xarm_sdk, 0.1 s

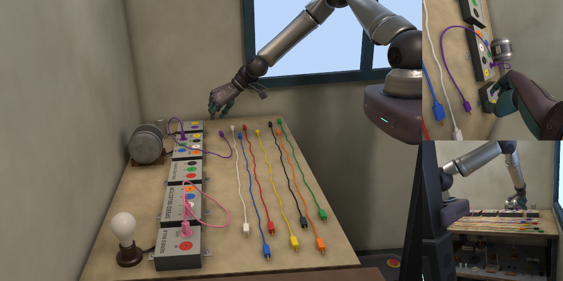R 569 -360 92, 29 -42 -86, 86 51 4, 11, tips 15 28 124, 15 65 126, 6 43 74, -10 40 66, -22 39 59. Base. Camera 600 985 580, 0 -92 -40, -100 3 -8
arm.set_servo_cartesian([568.7, -359.6, 91.8, 177.1, 30.8, 119.2])
arm.set_gripper_position(96)
arm.move_thumb(14.6, 28.3, 124.2)
arm.move_index(15.0, 65.2, 125.6)
arm.move_middle(5.9, 42.9, 74.0)
arm.move_ring(-10.0, 39.7, 65.6)
arm.move_little(-21.6, 39.4, 59.2)
base.move(0.0, 0.0, 0.0)

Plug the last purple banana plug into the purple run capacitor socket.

arm.set_servo_cartesian([556.6, -368.1, 66.4, 179.1, 28.1, 108.7])
arm.set_gripper_position(94)
arm.move_thumb(14.6, 28.0, 124.2)
arm.move_index(14.8, 64.8, 125.5)
arm.move_middle(5.8, 43.1, 74.3)
arm.move_ring(-10.0, 40.0, 64.9)
arm.move_little(-21.4, 39.3, 59.3)
base.move(-0.2, 0.1, 0.0)
